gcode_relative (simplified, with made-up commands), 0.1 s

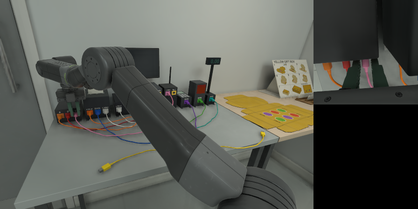R 706 378 852, 4 -2 -100, 2 -100 2, 18. Base. Camera -59 242 1195, 87 -31 -39, -32 -95 3

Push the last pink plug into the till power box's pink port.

M100 (base) -0.3 0.0 0.0
